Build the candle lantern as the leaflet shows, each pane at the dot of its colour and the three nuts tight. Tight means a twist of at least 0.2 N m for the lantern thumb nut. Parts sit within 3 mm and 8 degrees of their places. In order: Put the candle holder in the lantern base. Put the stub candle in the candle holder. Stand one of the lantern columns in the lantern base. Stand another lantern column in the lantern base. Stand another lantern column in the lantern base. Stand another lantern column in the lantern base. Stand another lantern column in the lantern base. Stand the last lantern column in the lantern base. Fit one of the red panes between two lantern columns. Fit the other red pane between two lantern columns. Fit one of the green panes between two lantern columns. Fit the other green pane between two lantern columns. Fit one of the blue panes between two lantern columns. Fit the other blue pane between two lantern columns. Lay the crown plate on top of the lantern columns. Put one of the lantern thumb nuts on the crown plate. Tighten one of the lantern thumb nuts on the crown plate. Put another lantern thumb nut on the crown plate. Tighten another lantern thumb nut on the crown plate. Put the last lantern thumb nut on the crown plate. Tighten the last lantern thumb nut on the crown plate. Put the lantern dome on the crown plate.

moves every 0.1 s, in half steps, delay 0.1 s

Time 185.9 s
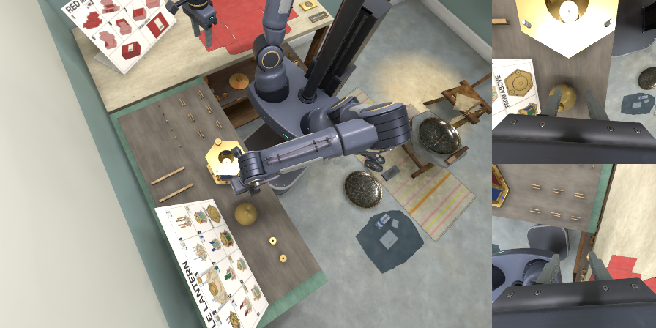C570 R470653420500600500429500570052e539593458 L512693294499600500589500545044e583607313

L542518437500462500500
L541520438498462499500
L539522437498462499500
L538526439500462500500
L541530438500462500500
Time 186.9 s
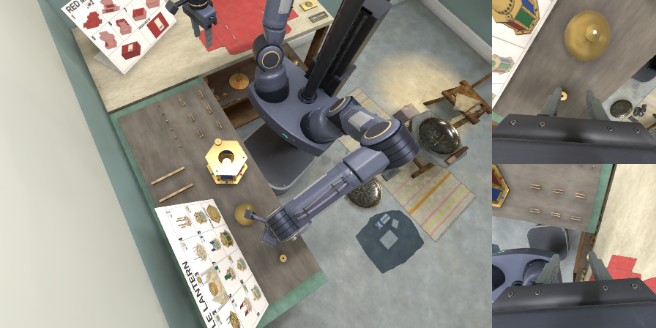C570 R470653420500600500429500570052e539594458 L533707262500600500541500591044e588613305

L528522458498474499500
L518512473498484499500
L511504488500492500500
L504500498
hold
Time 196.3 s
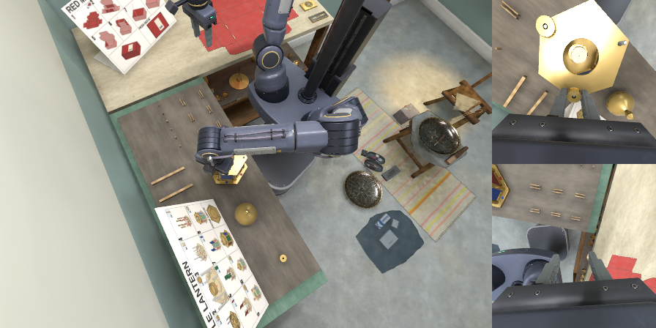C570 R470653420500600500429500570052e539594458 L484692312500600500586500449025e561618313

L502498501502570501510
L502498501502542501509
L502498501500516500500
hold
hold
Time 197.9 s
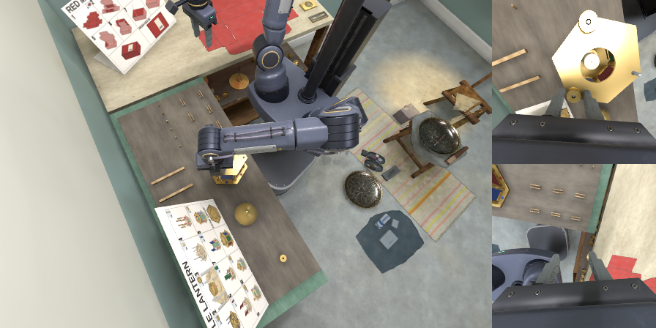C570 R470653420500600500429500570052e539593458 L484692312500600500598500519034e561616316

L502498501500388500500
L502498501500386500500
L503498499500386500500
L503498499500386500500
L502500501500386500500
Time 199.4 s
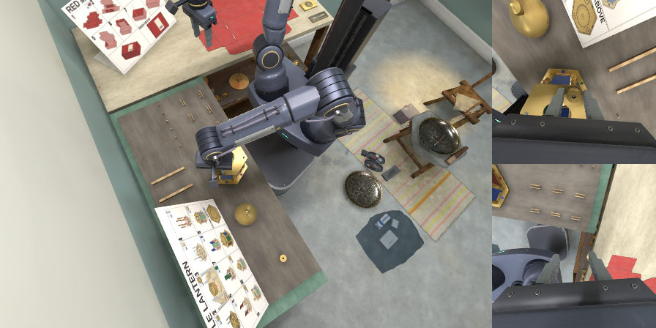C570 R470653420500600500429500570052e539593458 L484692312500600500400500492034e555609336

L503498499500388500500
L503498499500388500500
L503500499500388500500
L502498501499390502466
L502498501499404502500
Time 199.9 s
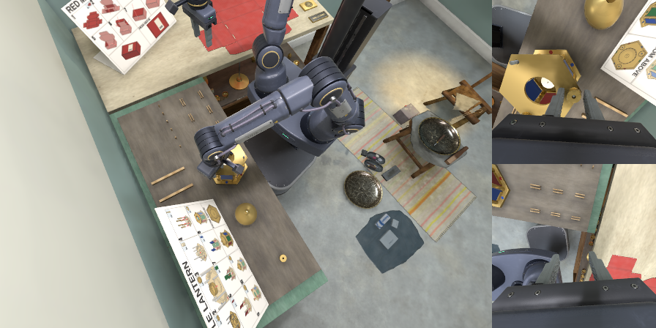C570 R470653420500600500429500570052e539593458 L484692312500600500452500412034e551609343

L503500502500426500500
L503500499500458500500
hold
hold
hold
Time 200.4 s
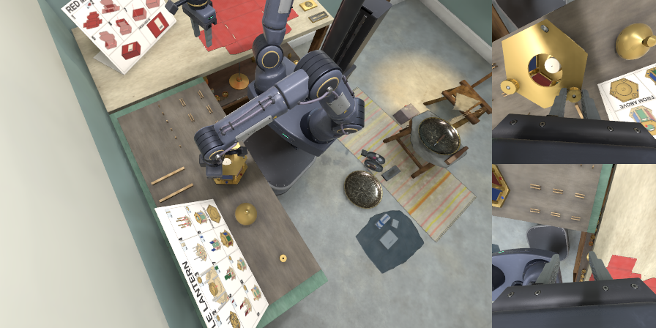C570 R470653421500600500429500570052e539593458 L484692312500600500505500400026e550609348

hold
hold
L504500501500526500500
L504500501500556500500
L504500501500584500500
L504500501500602500500
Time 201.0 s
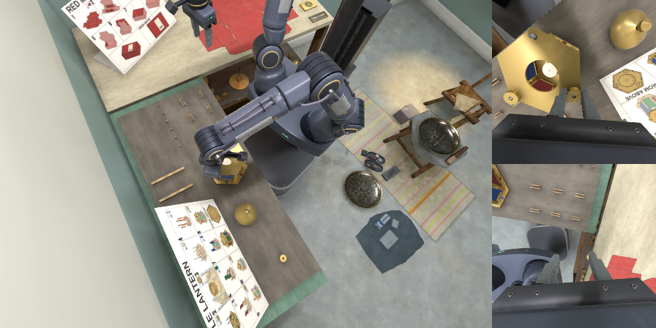C570 R470653420500600500429500570052e539593458 L484692312500600500480500402026e550609347

L504500501500612500500
L503500499500614500500
L503500499501616498500
L503500499500612500500
L503500499500612500500
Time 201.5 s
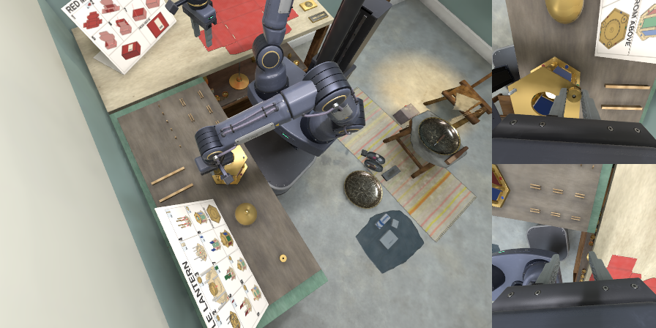C570 R470653421500600500429500570052e539593458 L484692312500600500407500464026e554608339

L503500499500610500500
L503500499500612500500
L503500499500612500500
L503500499500612500500
L503500499500612500500
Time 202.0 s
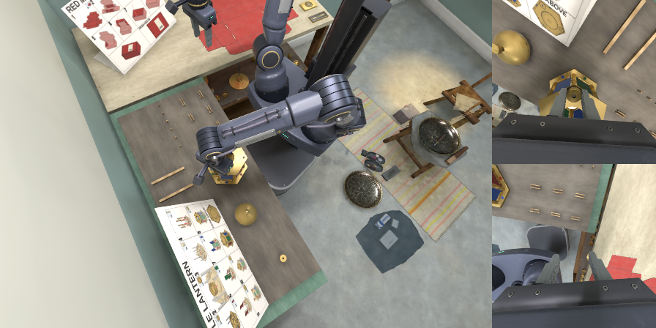C570 R470653420500600500429500570052e539593458 L484692312500600500419500559026e557609332

L502500501500614500500
L502500501500612500500
L502500501500612500500
L502500501500612500500
L502500501500612500500
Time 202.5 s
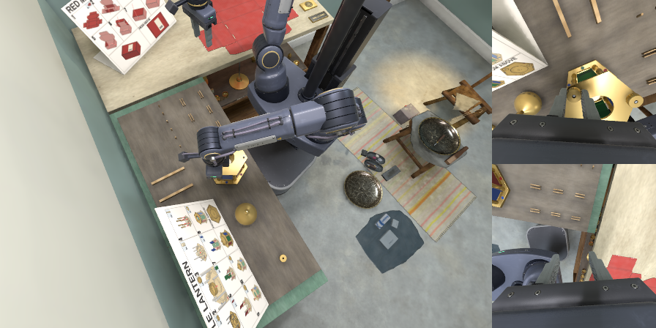C570 R470653420500600500429500570052e539593458 L484692312500600500507500600026e559611325

L502500501500612500500
L502500501500612500500
L502500501500614500500
L502500501500614500500
L502500501500616500500
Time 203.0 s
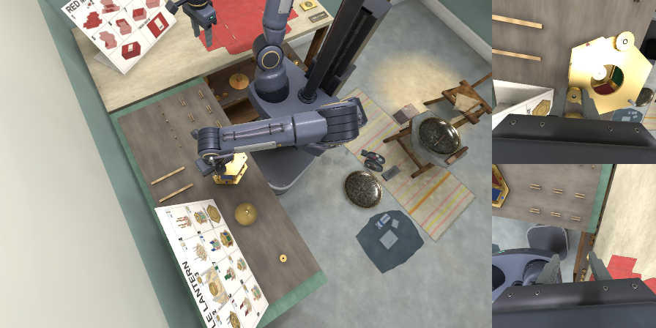C570 R470653420500600500429500570052e539593458 L484692312500600500588500548026e560614319

L502500501500614500500
L502500501500614500500
L503500502500612500500
L503500502500610500500
L503500502501596498500e501520477
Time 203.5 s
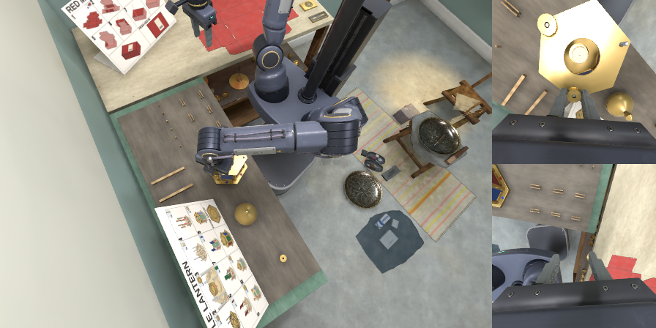C570 R470653420500600500429500570052e539593458 L484692312500600500588500452026e561618313

L503500502501576498510
L503500502500542500509
L503500502500516500500
hold
L501498498500494500500
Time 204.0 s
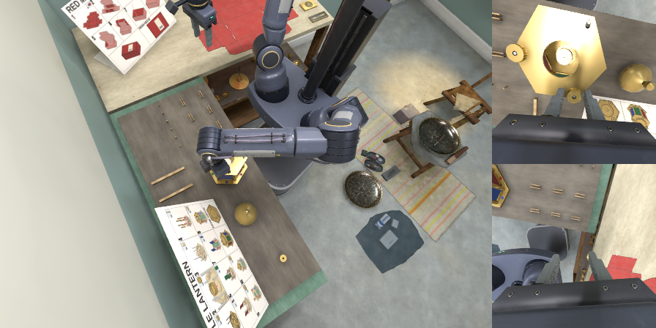C570 R470653420500600500429500570052e539593458 L484692312500600500557500418036e562621310

L501498498500472500500
L502498501500444500500
L502498501500416500500
L502498501500396500500
L503498499499386502500
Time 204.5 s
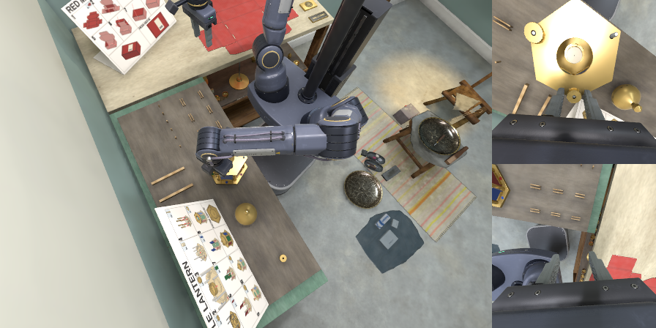C570 R470653420500600500429500570052e539593458 L484692312500600500587500451035e561619312

L502498501499382502500
L503498499500382500500
L502498501500384500500
L502498501500384500500
L503498502500386500500
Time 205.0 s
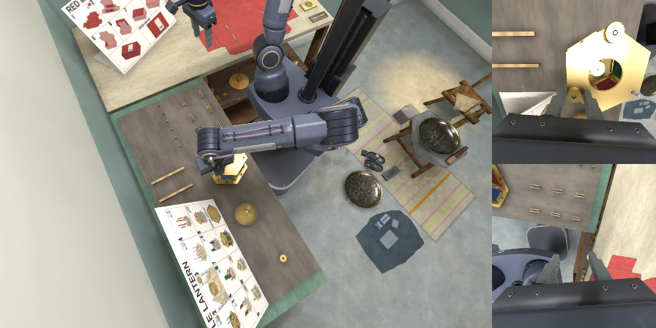C570 R470653420500600500429500570052e539593458 L484692312500600500586500551035e560615317

L503498499500384500500
L503498499500384500500
L502500501500384500500
L502500501500384500500
L502498501500386500500
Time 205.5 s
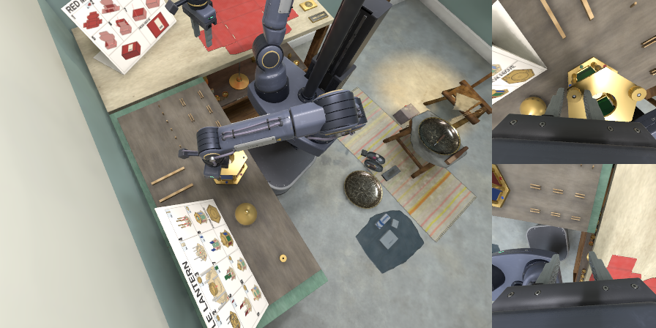C570 R470653420500600500429500570052e539593458 L484692312500600500501500600035e559612324

L503498499500384500500
L503498499500382500500
L502500501500384500500
L502498501499386502500
L502498501499384502500
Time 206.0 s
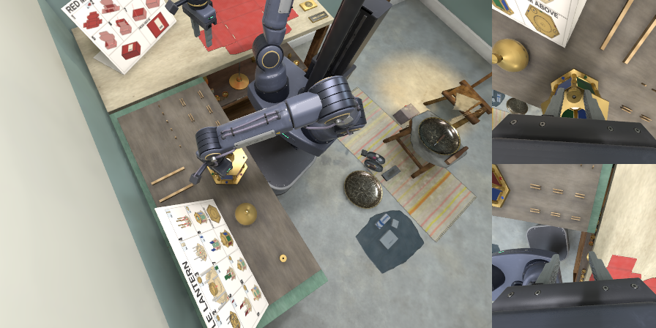C570 R470653420500600500429500570052e539593458 L484692312500600500415500553035e556610331

L504498501500382500500
L504500501500386500500
L503498499500384500500
L502498501500384500500
L502498501500382500500e489502524
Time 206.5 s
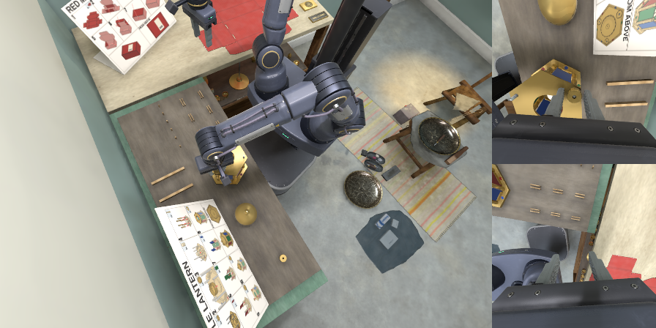C570 R470653420500600500429500570052e539593458 L484692312500600500412500453035e554608339

L502500501500388500466
L503500499500402500500
L502498501500424500500
L503498499499458502500
L503498499499482502500
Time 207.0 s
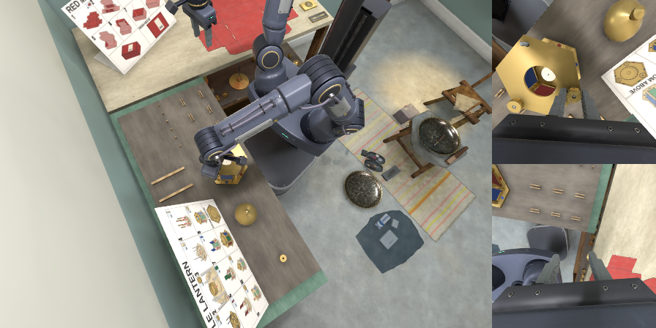C570 R470653420500600500429500570052e539594458 L484692312500600500476500403026e551609344

hold
hold
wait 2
L504498501500528500500
L504498501500560500500
L504498501500588500500
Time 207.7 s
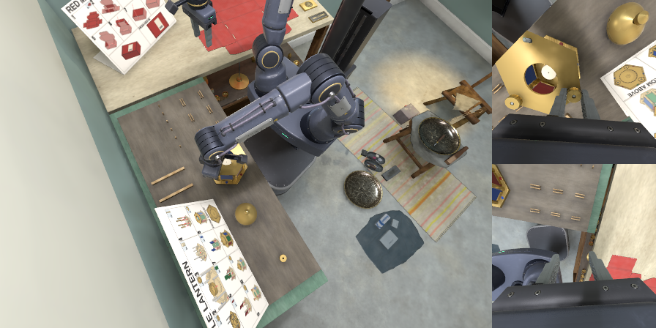C570 R470653421500600500429500570052e539594458 L484692312500600500473500404025e551609345

L503498499500604500500
L503498499500616500500
L503498499500618500500
L503498499500616500500
L503498499500618500500
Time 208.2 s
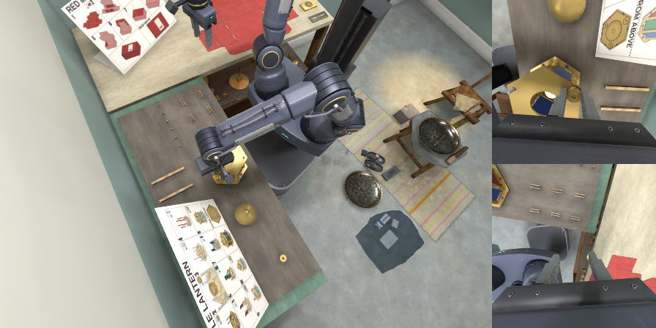C570 R470653421500600500429500570052e539594458 L484692312500600500408500461025e554609338

L503498499500618500500
L503498499500614500500
L503498499500616500500
L503498499500618500500
L503498499500618500500
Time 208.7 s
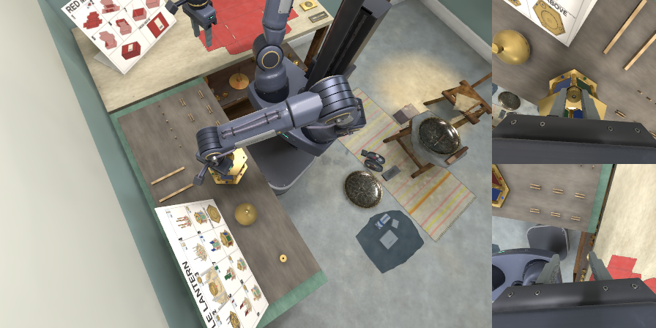C570 R470653420500600500429500570052e539594458 L484692312500600500420500559025e557610330

L503498499500614500500
L502498501500614500500
L502498501500614500500
L502498501500618500500
L502498501500616500500
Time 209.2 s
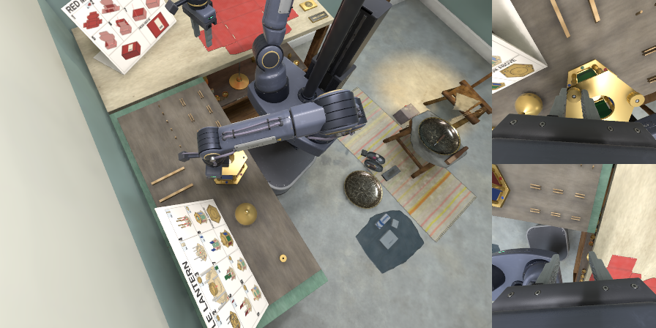C570 R470653420500600500429500570052e539594458 L484692312500600500511500599025e559612323

L502498501500616500500
L502498501500616500500
L502498501500616500500
L502498501500616500500
L502498501500618500500
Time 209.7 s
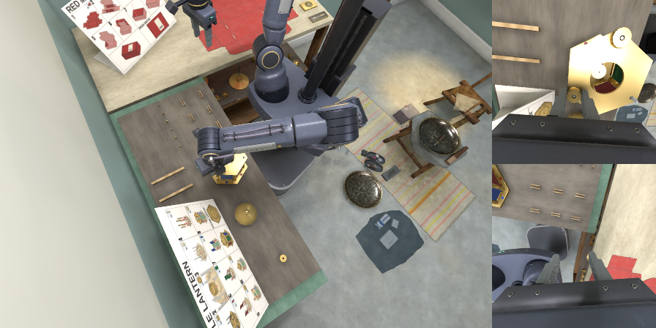C570 R470653420500600500429500570052e539594458 L484692312500600500591500542025e560615317

L503498502500616500500
L503498502500614500500
L503498502500610500500
L503498502501598498500
L503498502501578498510
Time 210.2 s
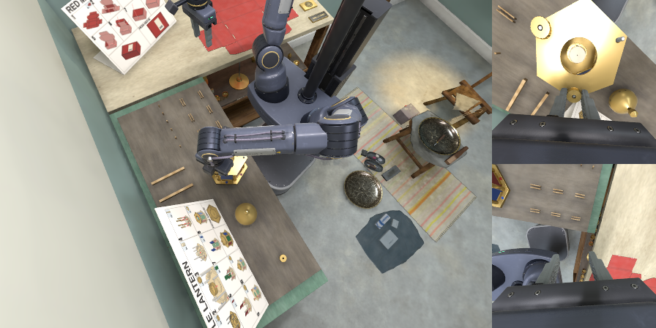C570 R470653420500600500429500570052e539594458 L484692312500600500583500444025e562619312

L503498502500546500509
hold
hold
L503498499
hold
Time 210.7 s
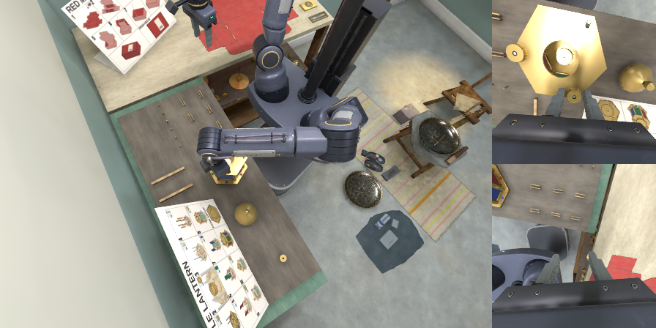C570 R470653421500600500429500570052e539594458 L484692312500600500557500418034e562621310

L501500498500496500500
L503500499500472500500
L502500501500444500500
L502498501500414500500
L502498501500396500500e497490515
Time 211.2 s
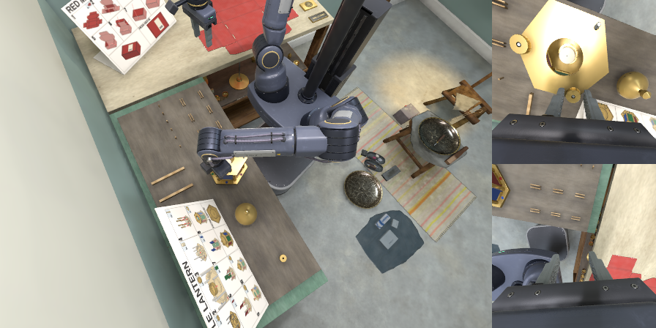C570 R470653420500600500429500570052e539594458 L484692312500600500572500431034e561620311

L502498501500386500500
L502498501500384500500
L502496501500384500500
L502498501500384500500
L503498499500384500500
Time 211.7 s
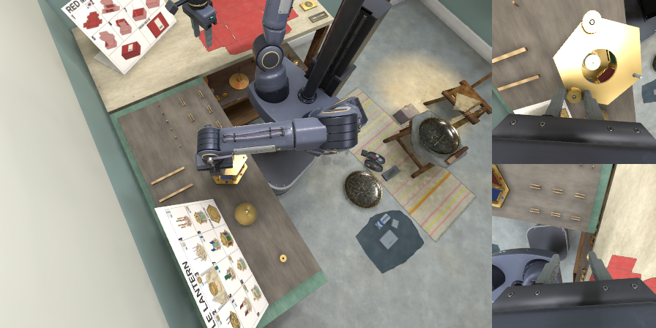C570 R470653420500600500429500570052e539594458 L484692312500600500597500522034e561616316

L503498499500386500500
L503498502500384500500
L503500502500384500500
L502498501500384500500
L502498501500388500466
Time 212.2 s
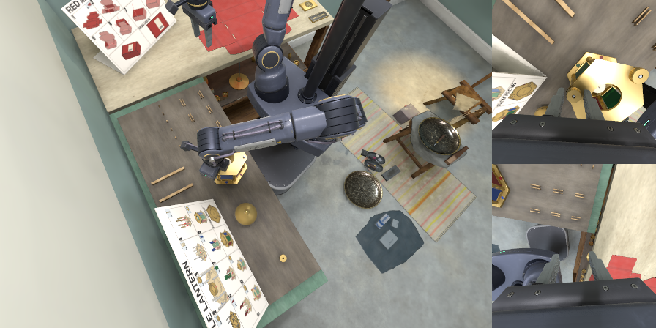C570 R470653420500600500429500570052e539594458 L484692312500600500530500595034e559613322

L502498501500402500500
L503500499500424500500
L503500499500456500500
hold
hold
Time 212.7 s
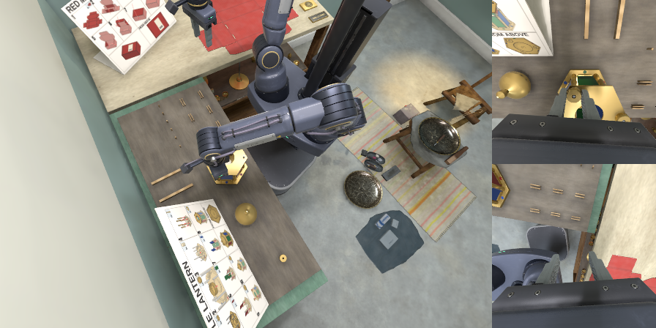C570 R470653420500600500429500570052e539594458 L484692312500600500456500590025e558611327

hold
hold
hold
L502500501500528500500
L502500501500558500500
L503500499500588500500
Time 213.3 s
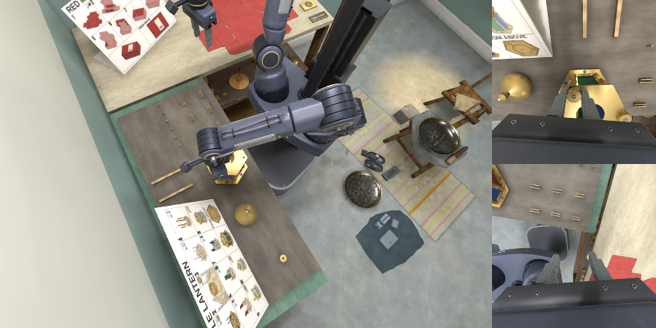C570 R470653420500600500429500570052e539594458 L484692312500600500467500594025e558611327

L503500499500606500500
L503500499500614500500
L503500499500618500500
L502500501500618500500
L502500501500616500500
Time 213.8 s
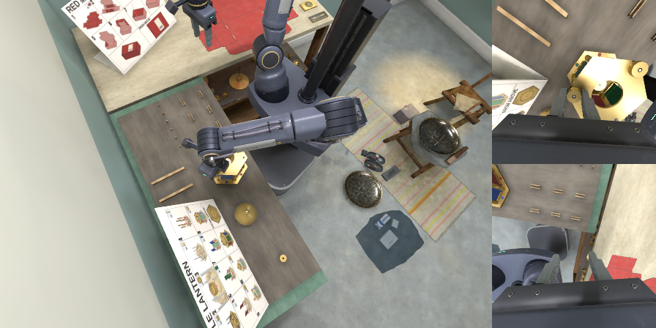C570 R470653420500600500429500570052e539594458 L484692312500600500558500582025e559613321

L502500501500616500500
L503500499500618500500
L502500501500618500500
L502500501500618500500
L502500501502616501500
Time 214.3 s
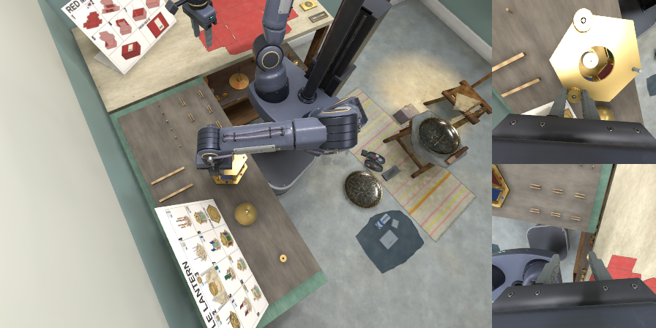C570 R470653420500600500429500570052e539594458 L484692312500600499600500492025e561617315

L502500501502614501500
L502500501500596500500e502520475
L502500501500578500510
L502500501500544500509
L502500501500516500500
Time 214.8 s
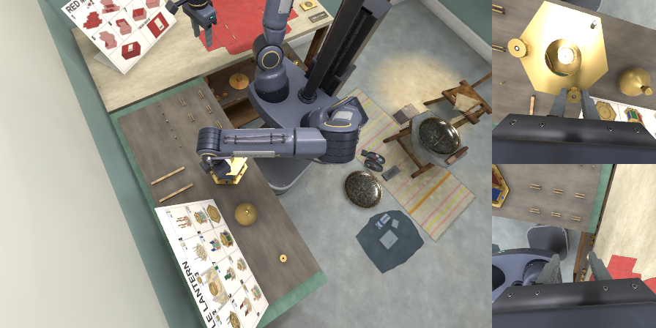C570 R470653420500600500429500570052e539593458 L484692312500600500560500420025e561621309

hold
L503498499500494500500
L503498499500472500500
L502496501500444500500
L503498502500414500500
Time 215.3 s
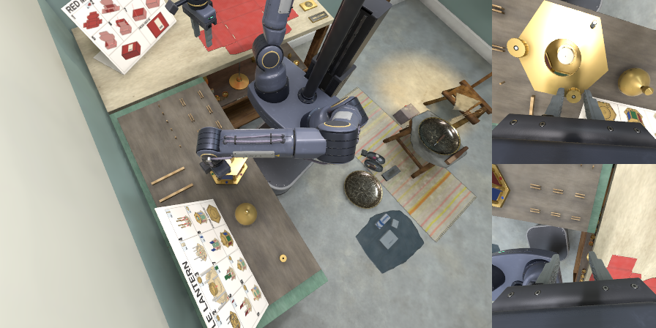C570 R470653420500600500429500570052e539593458 L484693312501600500567499426034e561621310

L502498501500394500500
L502498501499386502500
L502498501499386502500
L504498501500384500500
L503498499500382500500
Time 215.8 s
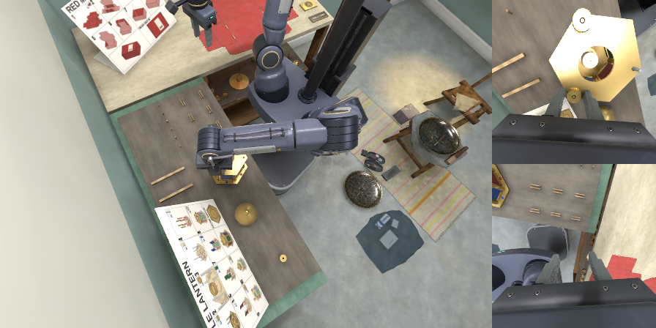C570 R470653420500600500429500570052e539593458 L484692312500600500599500512034e561617315

L503498499500384500500
L502498501500384500500
L502498501500384500500
L502498501500382500500
L502500501500386500500
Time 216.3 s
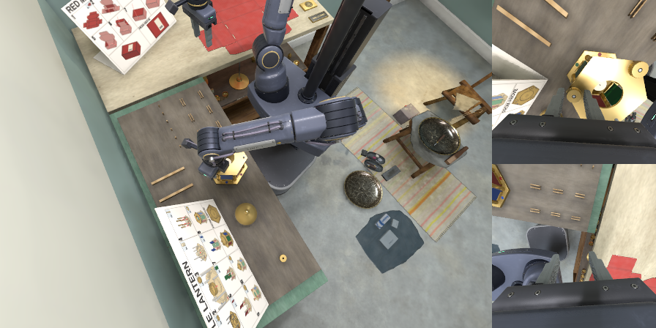C570 R470653420500600500429500570052e539593458 L484692312500600500540500591034e559613321

L502500501500386500466
L502498501500400500500
L503498499500422500500
L503498499500456500500
hold
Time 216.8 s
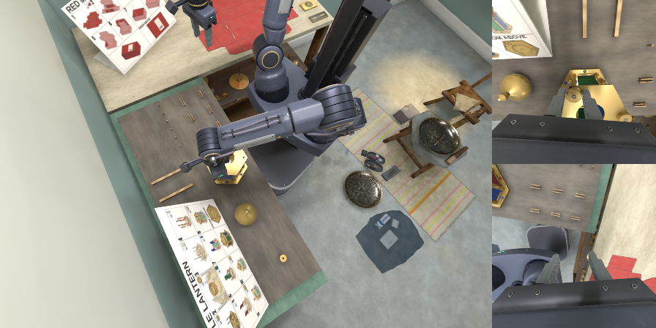C570 R470653420500600500429500570052e539593458 L484692312500600500458500591026e558611327

hold
hold
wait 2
L503498499500526500500
L503498499500552500500
L503500499500580500500
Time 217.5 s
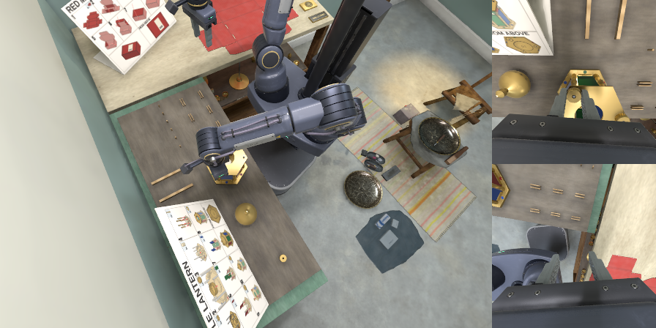C570 R470653420500600500429500570052e539593458 L484692312500600500461500592025e558611327

L502500501500596500500
L502500501500604500500
L502500501500602500500
L503500499500590500500
L503500499500572500500
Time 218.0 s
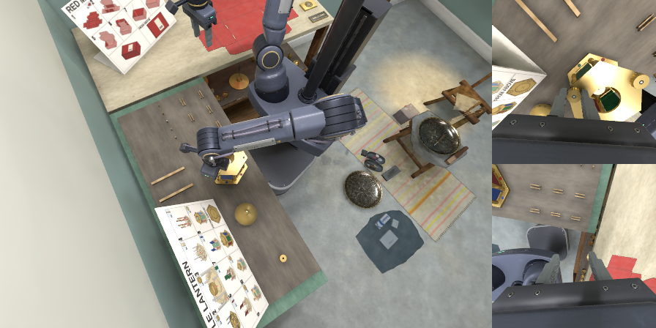C570 R470653420500600500429500570052e539593458 L484692312501600500540500591025e559613322

L503498499500548500500
L503498499502532501500
L502498501502526501500
L502498501500524500500
L502498501500524500500
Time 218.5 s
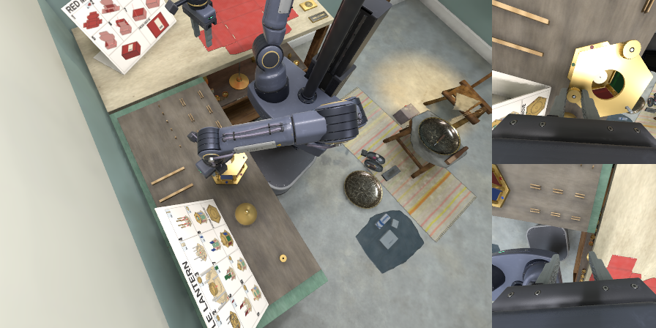C570 R470653420500600500429500570052e539593458 L484692312500600500575500566025e560614319

L503498499500522500500
L503498499500524500500
L503498499500524500500
L503498499500524500500
L503498499500524500500
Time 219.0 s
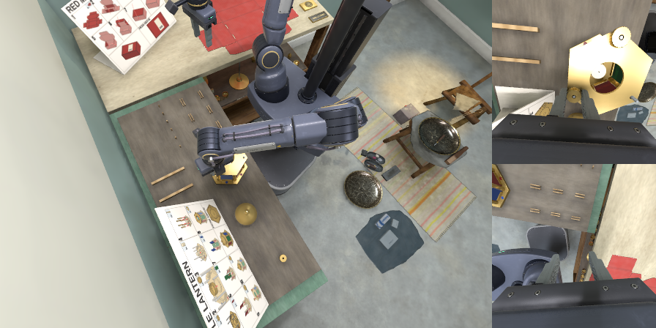C570 R470653421500600500429500570052e539593458 L484692312500600500588500548025e560615318

L502498501500524500500
L502498501500522500500
L503498499500518500500
L503498499500512500500
L503498499500510500500
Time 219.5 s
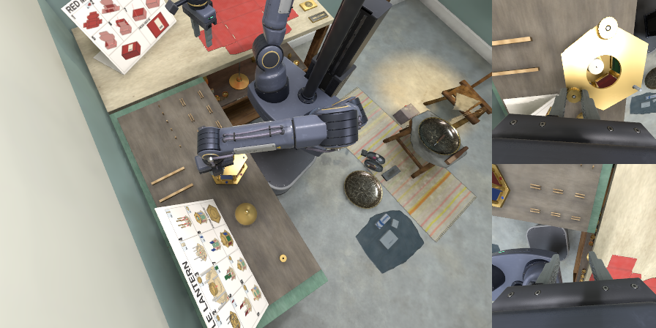C570 R470653420500600500429500570052e539593458 L484692312500600500595500531025e560616317

L503498499500508500500
L503498499500508500500
L503498499500508500500
L503498499500508500500
L503498499500508500500
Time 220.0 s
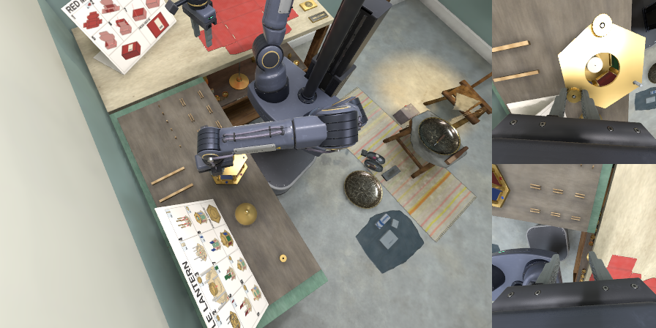C570 R470653420500600500429500570052e539593458 L484692312500600500597500524025e560616316

L503498499500510500500
L503498499500510500500
L503498499500510500500
L502498501500508500500
L502498501500508500500
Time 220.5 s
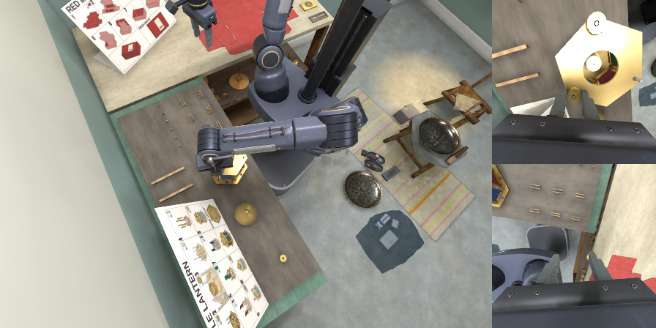C570 R470653421500600500429500570052e539593458 L484692312500600500599500517025e561616316

L503498499500510500500
L503498499500510500500
L503498499500510500500
L503498499500498500500
hold
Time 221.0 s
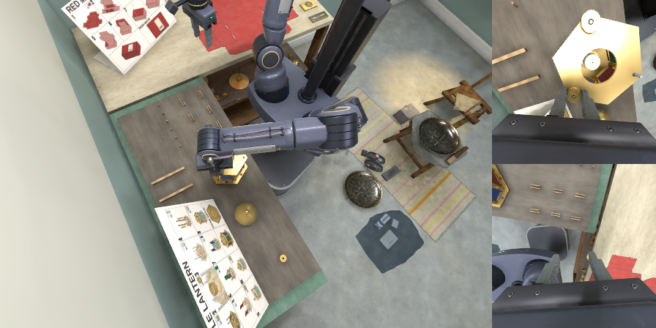C570 R470653420500600500429500570052e539593458 L484692312500600500599500510025e561617315

hold
L502498501500500500500
hold
L502498501500502500500
L502498501500510500500
L502498501500520500500
L502498501500524500500
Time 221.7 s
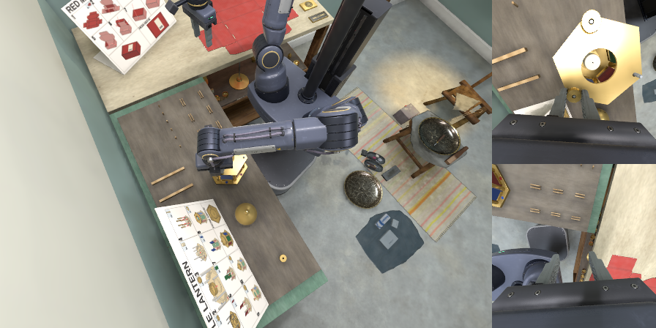C570 R470653420500600500429500570052e539593458 L484692312500600500599500510025e561617315

L502498501500524500500
L502498501500516500500
L502498501500508500500
hold
hold
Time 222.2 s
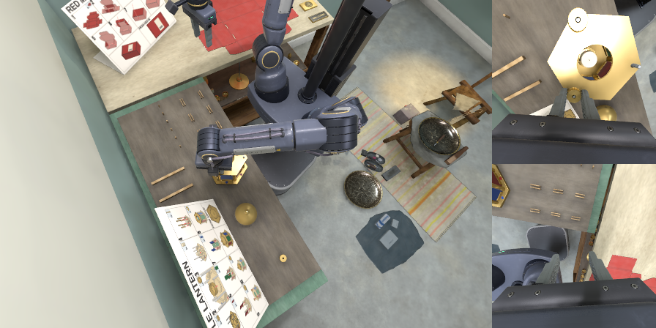C570 R470653420500600500429500570052e539593458 L484692312500600500600500496025e561617315

L502498501500502500510
L502498501500502500509
hold
hold
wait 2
L504490498
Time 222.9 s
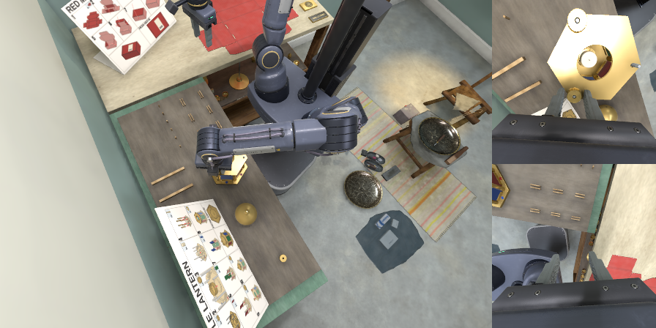C570 R470653420500600500429500570052e539593458 L484692312500600500600500495034e561617315

L505472496
L514464486499492502510
L532472466500480500500
L549490444500470500500
L556508434500466500500
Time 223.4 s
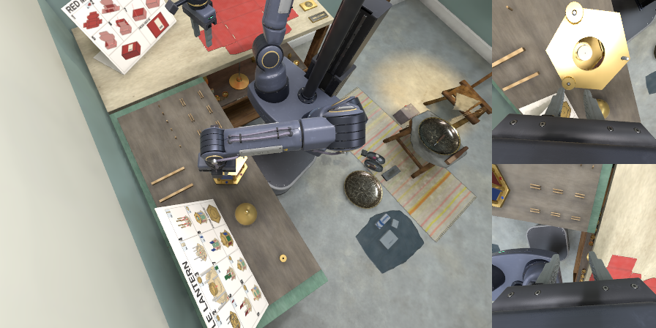C570 R470653421500600500429500570052e539593458 L488687307500600500600500504037e564615315

L561518430500462500500
L562524428500462500500
L561526430500462500500
L561526430500462500500
L561526430500462500500
